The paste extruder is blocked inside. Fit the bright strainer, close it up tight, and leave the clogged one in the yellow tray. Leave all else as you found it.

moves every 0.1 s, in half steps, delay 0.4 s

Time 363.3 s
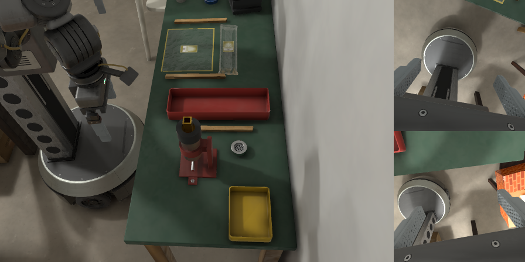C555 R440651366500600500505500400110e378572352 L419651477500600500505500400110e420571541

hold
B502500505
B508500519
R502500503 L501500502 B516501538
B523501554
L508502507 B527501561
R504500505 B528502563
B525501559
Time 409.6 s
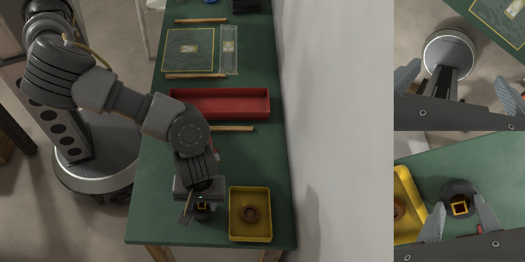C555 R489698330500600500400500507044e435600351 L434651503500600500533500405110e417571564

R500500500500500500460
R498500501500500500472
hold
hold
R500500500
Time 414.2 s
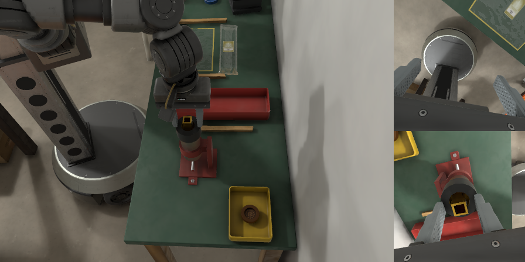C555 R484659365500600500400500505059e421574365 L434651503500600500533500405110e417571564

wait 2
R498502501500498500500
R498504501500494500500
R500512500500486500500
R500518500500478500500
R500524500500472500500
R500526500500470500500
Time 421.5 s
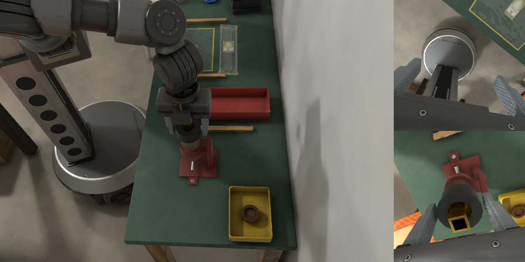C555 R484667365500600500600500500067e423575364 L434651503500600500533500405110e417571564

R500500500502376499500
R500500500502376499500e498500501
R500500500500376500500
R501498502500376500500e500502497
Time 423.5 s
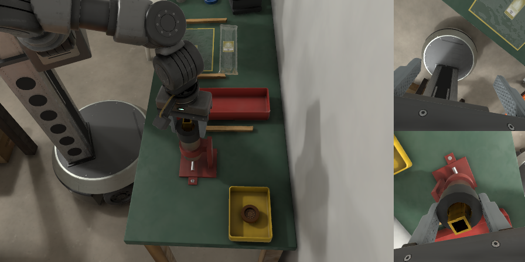C555 R484667365500600500411500545057e423575364 L434651503500600500533500405110e417571564

R500500500500626500500
R500500500500626500500
R500500500500624500500
R500500500500622500500e502508493
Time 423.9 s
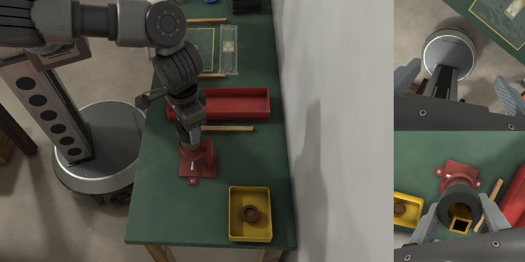C555 R484668365500600500462500593057e423578361 L434651503500600500533500405110e417571564

R500500500500624500500e503500500
R500500500498624501500
R500500500500624500500e504498505
R500500500500626500500
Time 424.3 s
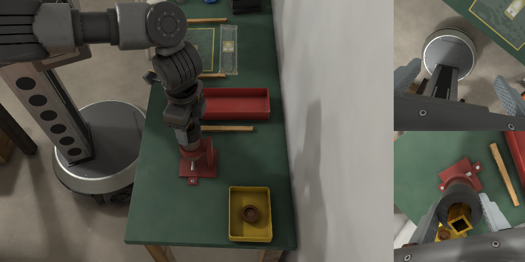C555 R484668365500600500553500585057e423583357 L434651503500600500533500405110e417571564

R500500500500624500500e503504498
R499500498501624502500e502496503
R499500498501624502500
R499500498500624500500e501500502
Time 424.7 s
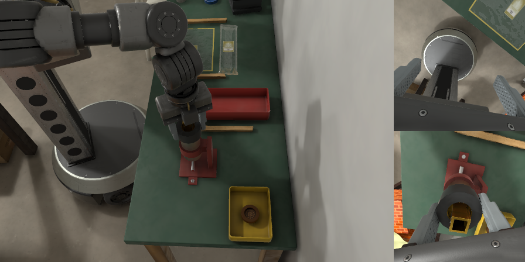C555 R484668365501600500599499517057e423583357 L434651503500600500533500405110e417571564

R500500500501624502500e502496506
R500500500501624502500
R500500500501624502500e503504498
R500500500501624502500e501498502
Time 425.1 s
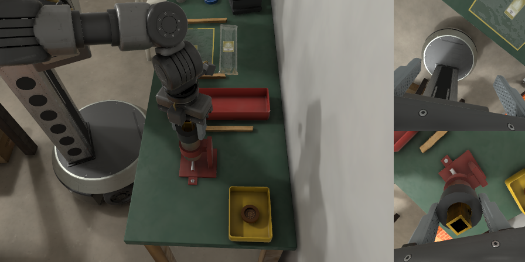C555 R484668365501600500578499438057e423583356 L434651503500600500533500405110e417571564

R499500498501624502500
R500500500501618502500
R498500501500578500500
R498500501500536500500
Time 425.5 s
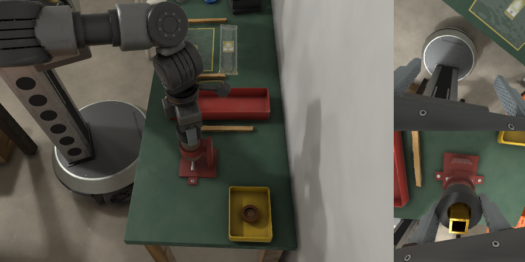C555 R484668365500600500507500400057e423583357 L434651503500600500533500405110e417571564

hold
hold
hold
R500500500500498500511
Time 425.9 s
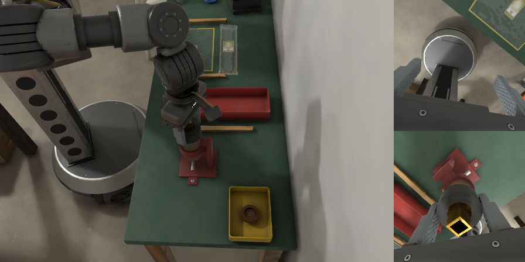C555 R484668365500600500447500415057e423585356 L434651503500600500533500405110e417571564

R500500500500490500500
R500500500500452500500e499486508
R498500501500410500500
R498498501500382500500
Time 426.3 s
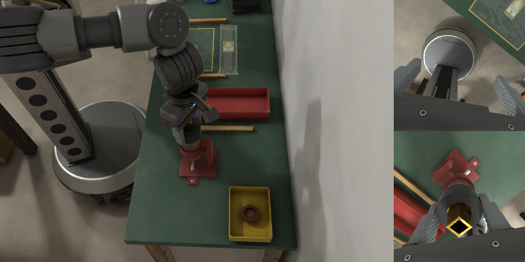C555 R484668365500600500444500417057e423585356 L434651503500600500533500405110e417571564

R498498501500376500500
R500498500500378500500
R500500500500376500500e500478520
R500500500500376500500
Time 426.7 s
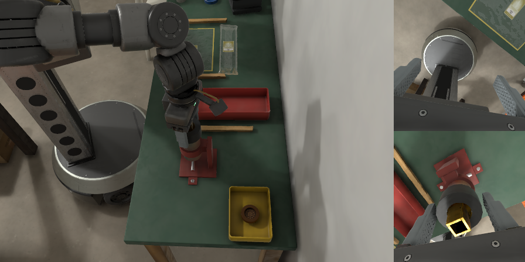C555 R484668365500600500491500400068e423582357 L434651503500600500533500405110e417570564

R500498500500378500500
R500498500500376500500
R500500500500376500500
R500500500500378500500
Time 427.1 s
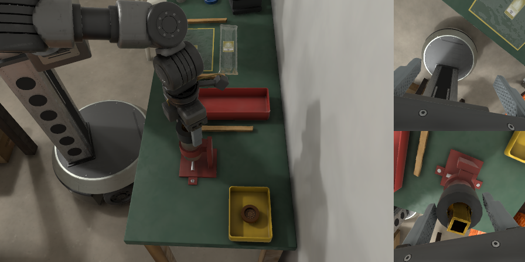C555 R484668365500600500567500426068e423578361 L434651503500600500533500405110e417571564

R500500500500378500500e499494506
R500498500500376500500
R498500501502374499500e498506494
R500500500500376500500
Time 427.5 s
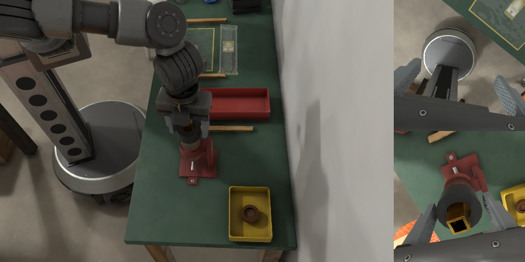C555 R484668365500600500599500490068e423576364 L434651503500600500533500405110e417571564

R500500500500378500500e499504496
R500498500500376500500e500500500
R498500501502376499500e499502498
R500500500500376500500e500502497
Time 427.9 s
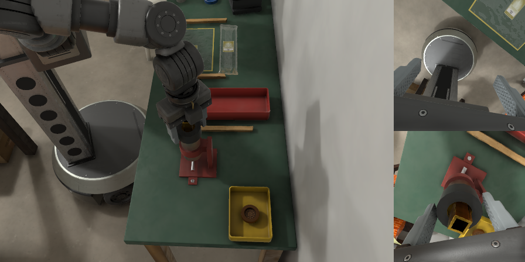C555 R484668365500600500567500575068e423575365 L434651503500600500533500405110e417571564

R500500500500376500500
R500498500500376500500e500500500
R498500501500376500500e498500501
R498500501500376500500e500500500
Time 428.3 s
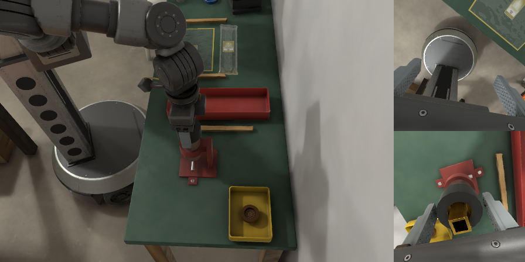C555 R484668365500600500490500600068e423575365 L434651503500600500533500405110e417571564

R500500500500376500500e500502497
R500498500500376500500
R500500500500382500477
R500500500500422500500
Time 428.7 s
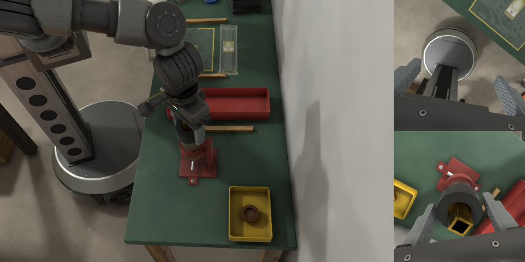C555 R484668365500600500426500567068e423575365 L434651503500600500533500405110e417571564

R498500501500472500500
R498498501500540500500
R498498501500590500500
R498500501500618500500
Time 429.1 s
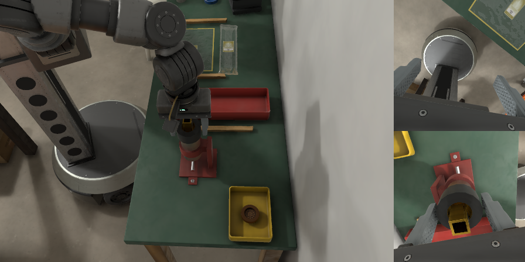C555 R484668365500600500401500490058e423573366 L434651503500600500533500405110e417571564

R501500502500624500500
R501500502500624500500
R501500502500624500500
R501500502500624500500
